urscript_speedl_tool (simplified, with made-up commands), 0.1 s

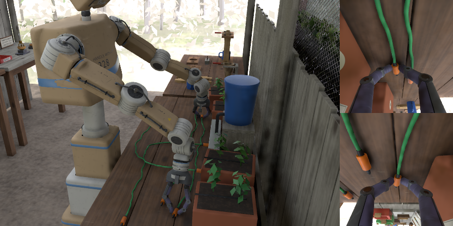R 20 793 901, -12 92 -38, 96 1 -28, 12, tips 0 -13 146, 0 16 147. L 186 793 1701, 6 92 38, -99 0 16, 13, tips 0 13 146, 0 -17 147. Base. Camera 809, 0 41 91, 100 0 0

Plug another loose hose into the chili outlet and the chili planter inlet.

right: speedl(in_tool([0.000, 0.000, 0.000, 0.00, 0.00, 0.00]), a=5)
right: rq_move(255)
right: set_thumb([0.000, 0.115, -0.090])
right: set_index([0.000, -0.152, -0.140])
left: speedl(in_tool([0.000, 0.000, 0.000, 0.00, 0.00, 0.00]), a=5)
left: rq_move(255)
left: set_thumb([0.000, -0.122, -0.079])
left: set_index([0.000, 0.170, -0.120])
set_base([0.000, 0.000, 0.00])
